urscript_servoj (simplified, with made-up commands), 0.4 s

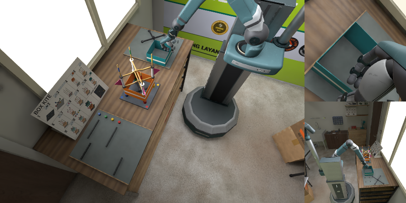R joints 91 39 115 3 0, 69 -487 108, 0 25 -97, -1 -97 -25, 17, tips 15 7 124, 20 38 112, 5 39 109. Torso joints 698. Base. Camera 972 -185 1076, -43 -22 -88, -39 92 -3
servoj([1.5834, 0.6798, 2.0137, 0.0598, 0.0022])
rq_move(210)
set_thumb([0.015, 0.007, 0.124])
set_index([0.020, 0.038, 0.112])
set_middle([0.005, 0.039, 0.109])
set_torso([0.698])
set_base([0.000, 0.000, 0.0000])

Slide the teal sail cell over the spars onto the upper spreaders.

servoj([1.5895, 0.7860, 1.9617, 0.0119, -0.0056])
rq_move(211)
